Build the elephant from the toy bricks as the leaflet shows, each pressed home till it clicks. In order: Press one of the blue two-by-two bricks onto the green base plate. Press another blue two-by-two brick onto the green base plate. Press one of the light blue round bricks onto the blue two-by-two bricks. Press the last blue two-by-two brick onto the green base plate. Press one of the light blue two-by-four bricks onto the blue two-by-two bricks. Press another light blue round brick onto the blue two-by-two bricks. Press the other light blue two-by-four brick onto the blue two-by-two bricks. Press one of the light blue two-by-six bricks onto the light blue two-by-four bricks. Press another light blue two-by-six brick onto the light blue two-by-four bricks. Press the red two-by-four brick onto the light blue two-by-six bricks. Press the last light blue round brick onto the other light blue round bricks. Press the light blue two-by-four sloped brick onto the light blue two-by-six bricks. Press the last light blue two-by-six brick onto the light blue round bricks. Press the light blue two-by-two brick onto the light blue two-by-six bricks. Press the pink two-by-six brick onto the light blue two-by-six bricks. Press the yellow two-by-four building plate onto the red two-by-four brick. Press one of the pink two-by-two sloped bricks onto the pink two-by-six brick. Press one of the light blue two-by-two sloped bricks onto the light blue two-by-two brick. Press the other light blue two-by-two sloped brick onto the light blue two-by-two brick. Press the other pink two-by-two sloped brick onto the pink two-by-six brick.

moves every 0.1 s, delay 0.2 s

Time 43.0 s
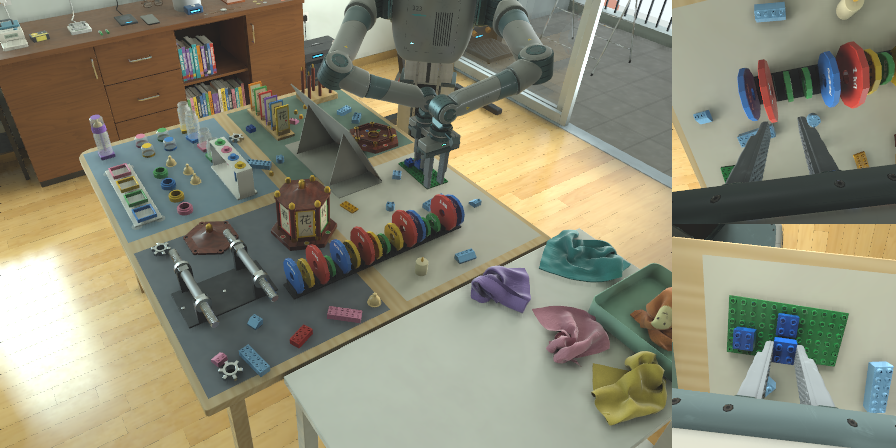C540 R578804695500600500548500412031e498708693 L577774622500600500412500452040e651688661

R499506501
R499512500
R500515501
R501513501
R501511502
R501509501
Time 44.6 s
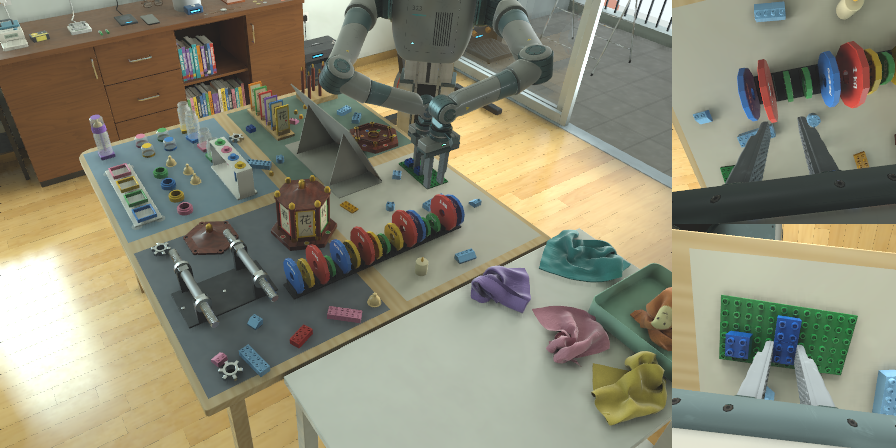C540 R578811695500600500548500412031e499712694 L577774622500600500412500452040e651688661

hold
hold
R500499501500500500510 L492500506500504500507
L483502512500509500500
R500498501 L468510522500518499500
R499496501 L457521529500524499500
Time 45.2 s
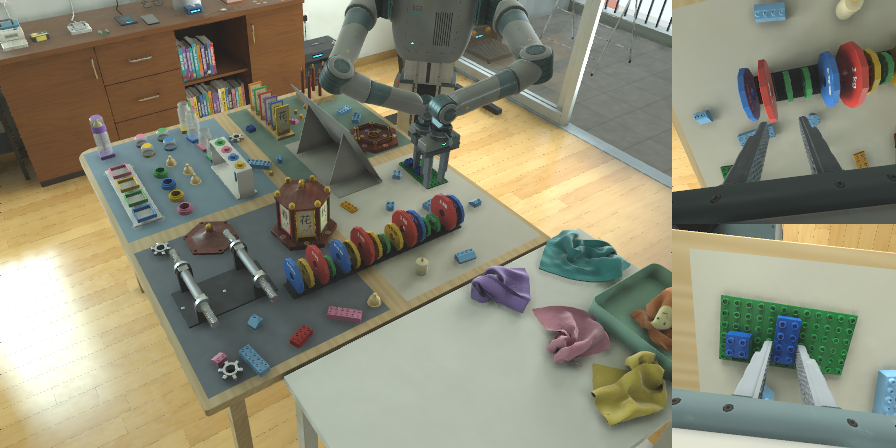C540 R578811695500600500548500412041e499712694 L577774622500600500412500453047e651688661

R499489501 L449537534500528500500e453524504
R497479501 L448548534500529500500
R487465500 L450555534500528500500
R474454500501499500500 L455554531499526500500
R456447499 L465544524499520501500
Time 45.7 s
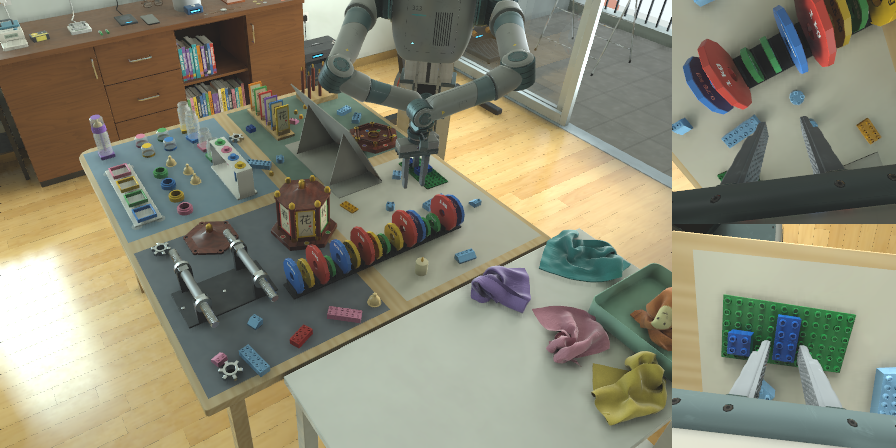C540 R578808695500600500548500412041e499710694 L560784633500600501402500483047e637695662

R442446500500498500507 L476532517499514501500
R434446501500498500500e433450528 L488518509
R431447503500498500500
R431446504501498500500 L499502502
R431446506
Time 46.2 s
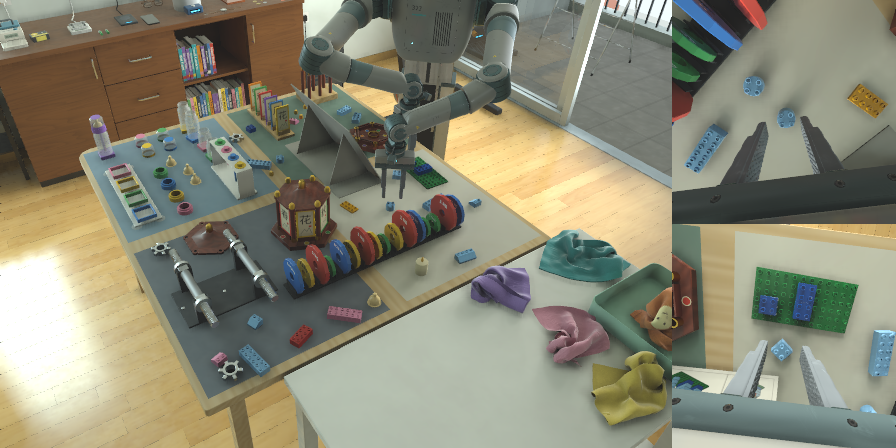C540 R560789694500600500549500413048e480694699 L546801641500600500400500510047e623706666

R432446508501498500500
R432446510500498501500e443461560
R433446512500498501500e448464564
R433445513500498501500e452468569
R434445516501498501500e456475572
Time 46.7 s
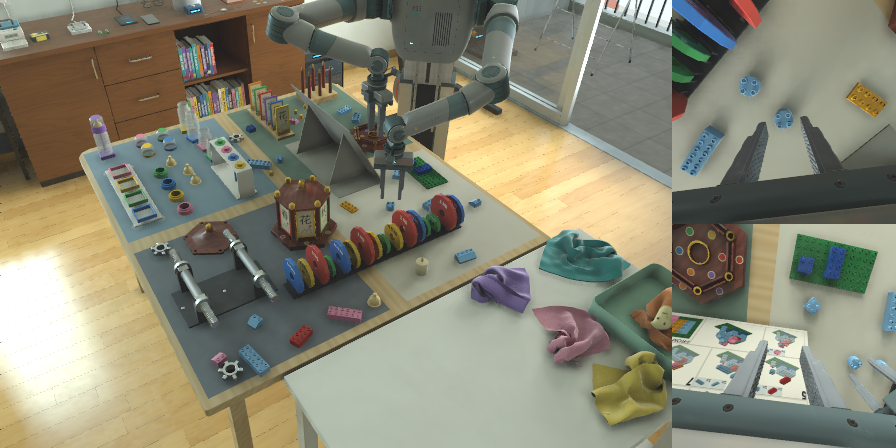C540 R532767696501600500552500414048e453676720 L546802642500600500401500510047e623707666

R434448518501498501500e459484575
R431459522501498501500e463493578
R427472527501498501500
R423485531501497501500
R422494535
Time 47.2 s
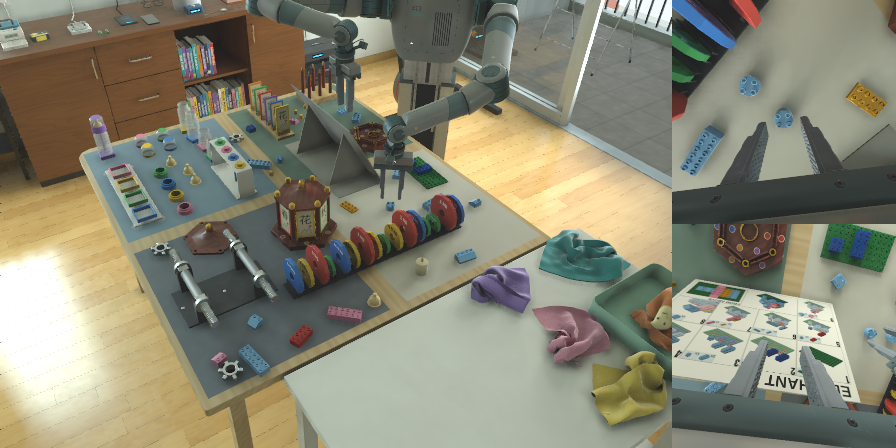C540 R501745703501600500554500416048e431667757 L546802642500600500401500510047e623707666

R422498539500497501500
R423500542
R426504545500498501500
R430511547501498501500
R436526547501498501500
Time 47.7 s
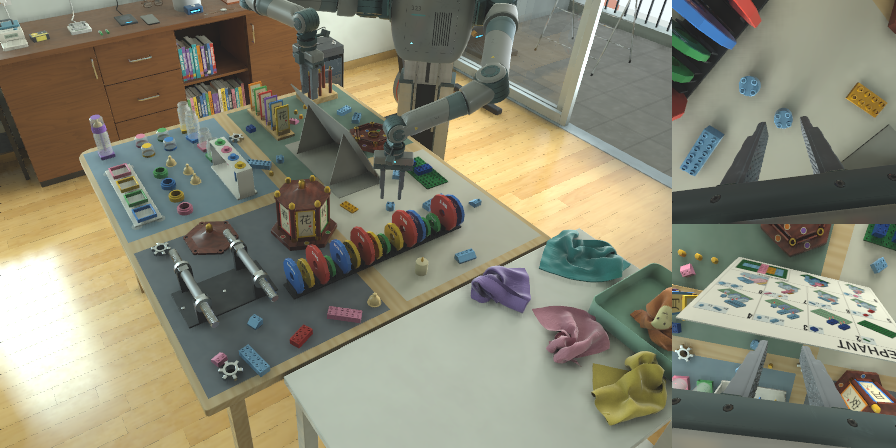C540 R472742716501600500557499418048e424676787 L546802642500600500401500510047e623707666

R442540546501498501500
R446551545501498502500e513526560
R449555545500498502500e515524554
R452557546500498502500e516521550
R454557548500498501500e517516545
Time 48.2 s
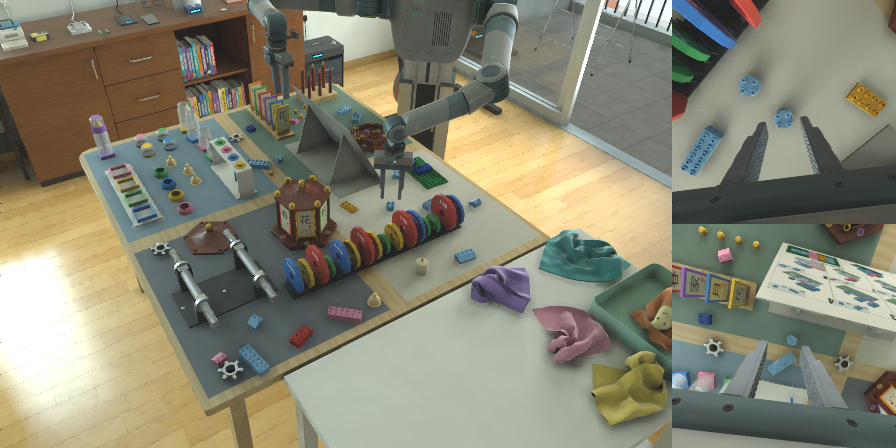C540 R446753734502600500560499420048e427688818 L546802642500600500401500510047e623707666

R455556550500498501500e518514543
R456555551500498501500e517510537
R457556553e517510534
R458555554500498501500e515508528
R461553553e513506523
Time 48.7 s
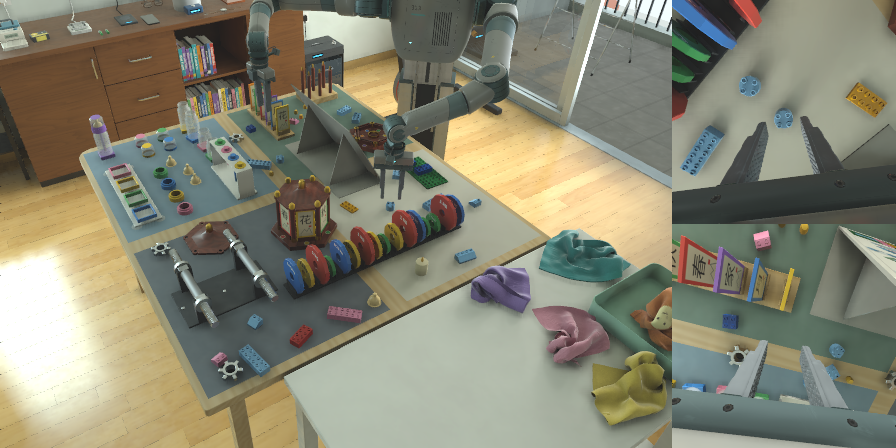C540 R426777753501600500562499422048e434695837 L546802642500600500401500510047e623707666

R465548550e510507516
R473538539500499501500
R482527527
R491515514
R497506507
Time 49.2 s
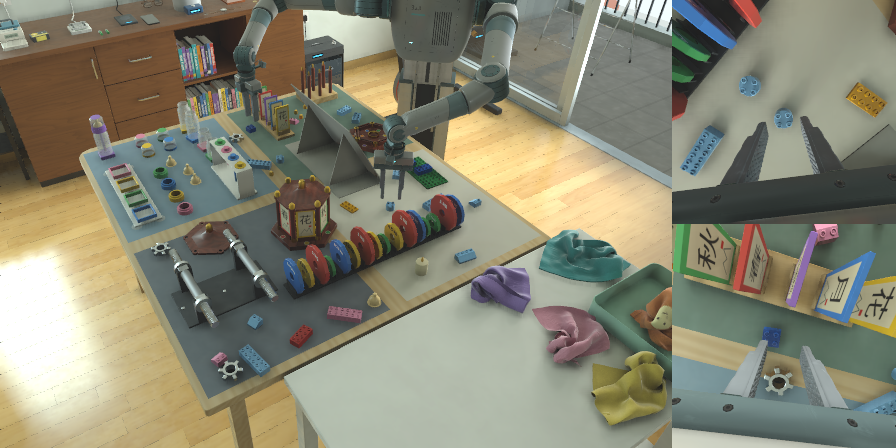C540 R411798774501600500564499423048e439698847 L546802642500600500401500510047e623707666

hold
hold
hold
hold
hold
R502499500
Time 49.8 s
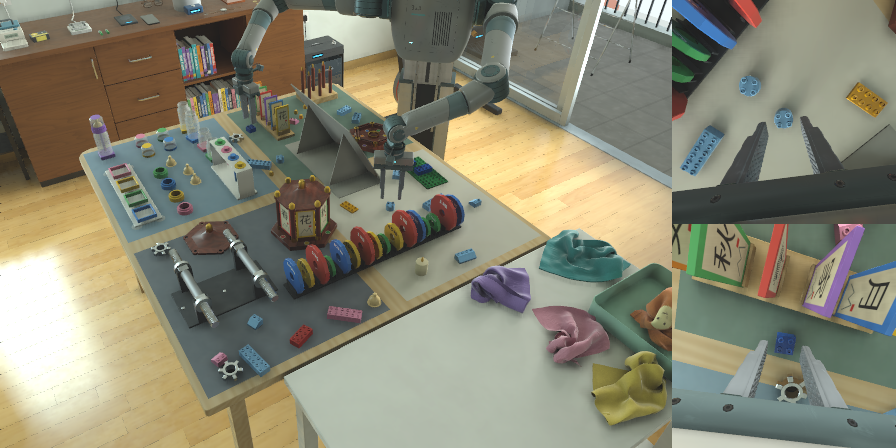C540 R408802777501600501564500423048e440698848 L546802642500600500401500510047e623707666

R503498500 L502499500
hold
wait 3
R500512500500501501500e492493488 L501512501
R500524499e486487478 L501524501500499500500
R500530499499501501500e483481473 L502531501
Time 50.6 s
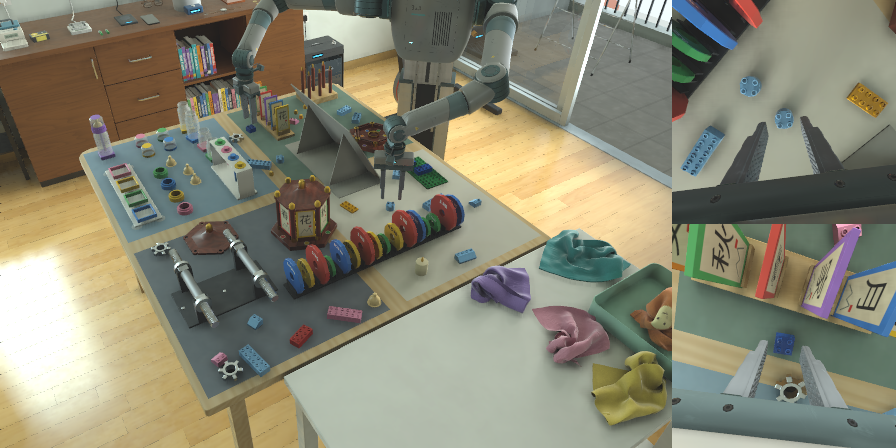C540 R409802777501600501564500423048e440698848 L546802642500600500401500510047e623707666

R500527500e484482473 L501527500
R500517501e488488478 L501517501
R501507501500500500460e492490485 L501507501500500500460
R501500501500501500460e495494490 L502501501500500500460
R502498501500501500460e496495492 L501499501500501500464
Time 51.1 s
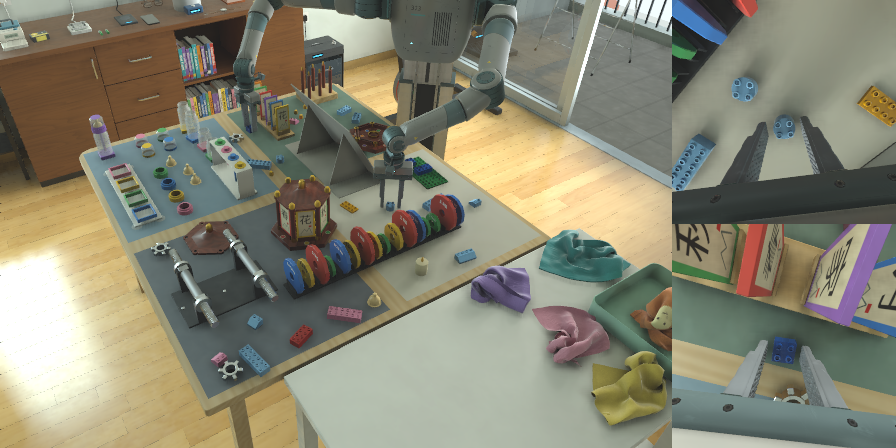C540 R408812777500600500563500423048e435692839 L546812642500600500400500509047e621713668

R501498500500501500490e497496494 L501499501
R501499500500500500490e497497494
R501498501500500500490e498498496 L501498500
R501496501e498497496 L501496500
R501491501 L502488501
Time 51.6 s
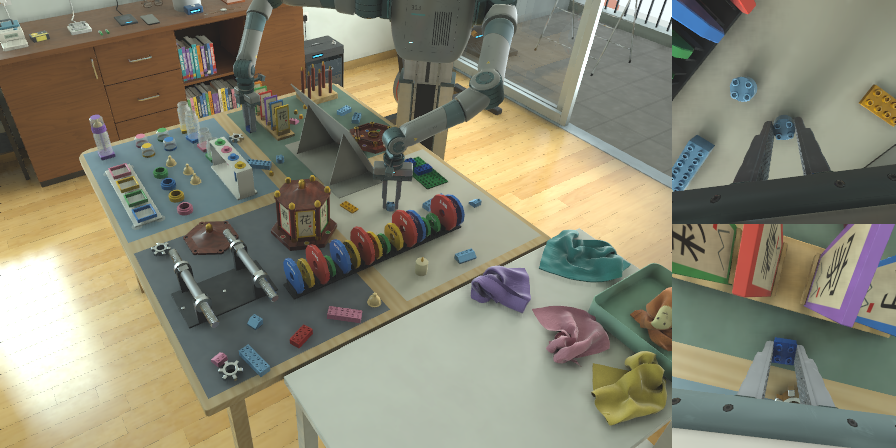C540 R408813777500600500563500422031e434690837 L546813642500600500401500510030e621714669

R501485501 L504479501
R501475501 L514465500e518476490
R501467500 L527453499e530466485
R502468501 L543446497
R502474501 L556444497
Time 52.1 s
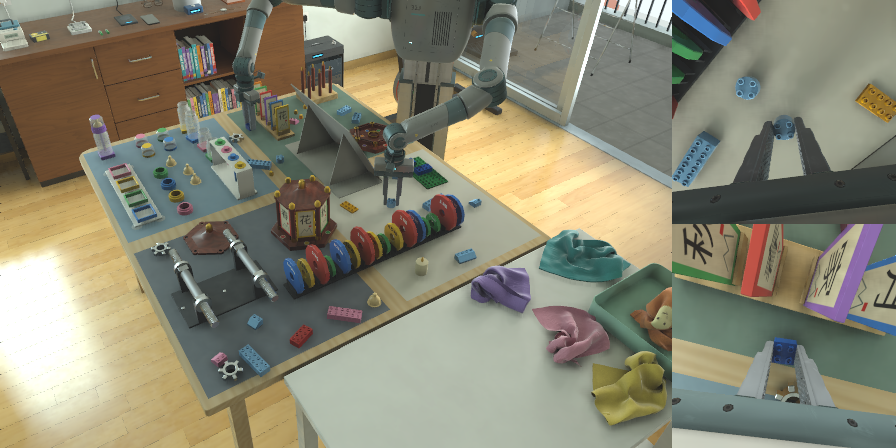C540 R408809777500600500563500422031e434689839 L547807642500600500401500510030e623710667

R502484501 L563445496
L566445496
L569449496e566465498
Re499500498 L571453496e568467503
L572460496e566472507
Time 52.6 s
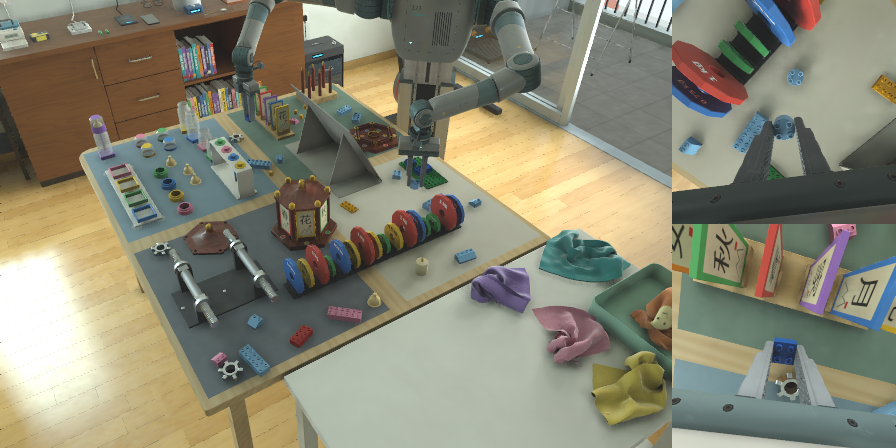C540 R409800777500600500563500422031e437688844 L568785640500600499401500510030e647694661

L569466496e563479511
R501499500500500501500 L556476497e547485510
L541484498
R500499500 L523491499
hold
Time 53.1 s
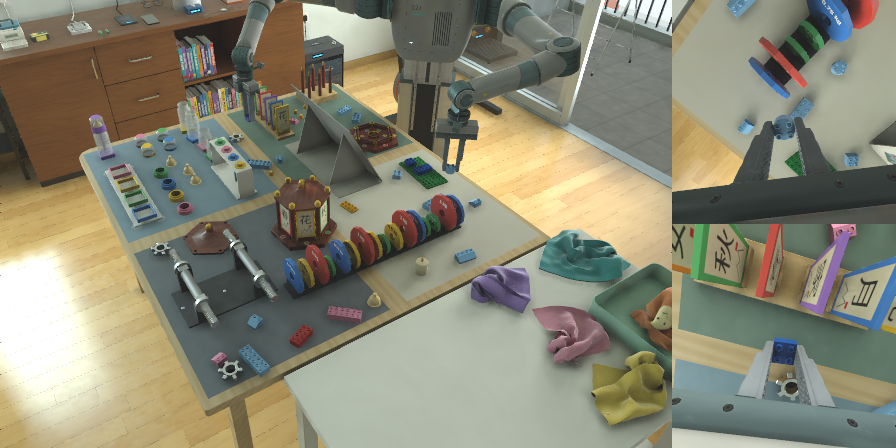C540 R409799777500600500563500422031e437688844 L597769638500600500401500510030e677682665

hold
hold
hold
hold
hold
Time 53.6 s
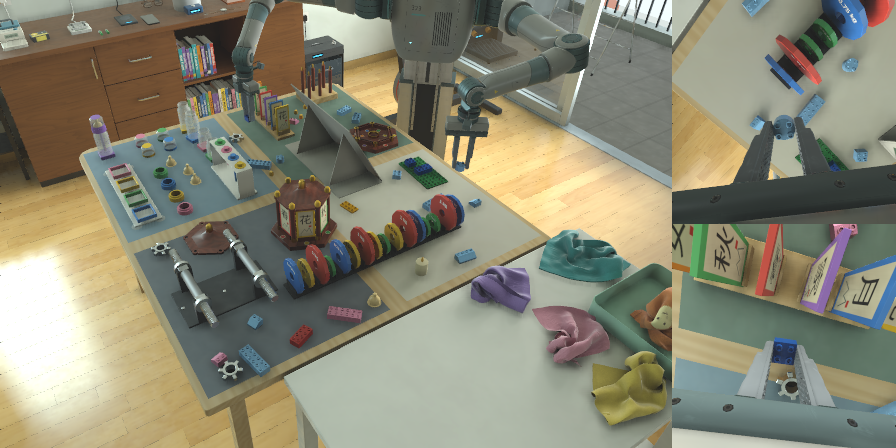C540 R408800777500600500563500422031e437688844 L601768637500600500401500510030e679682665

R505491498
R509481494499499500500
R517463487499498499500
R525447481500497499500e505496510
R531434476500496499500e503496506
R535428473500496500500e502498504
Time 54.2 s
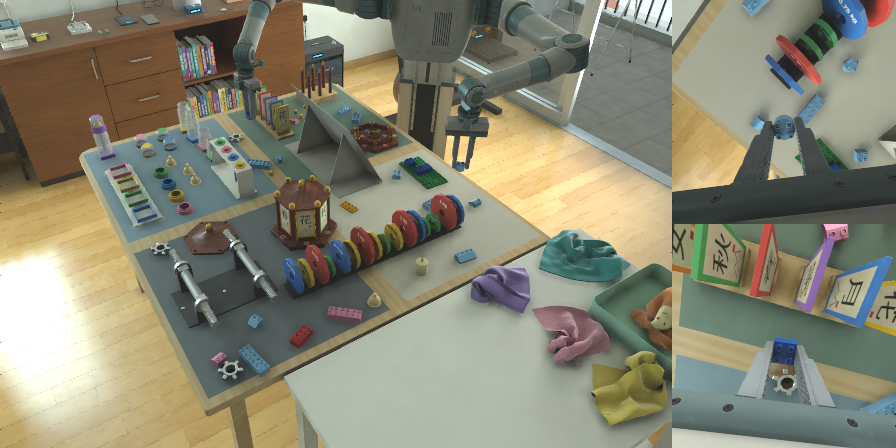C540 R410795775500600500563500422031e438687846 L601768637500600500401500510030e679682665

R538427472500496500500e498498497
R541427470500496500500e494500490
R542428469501495499500
R544429468501495499500
R547435467501495499500
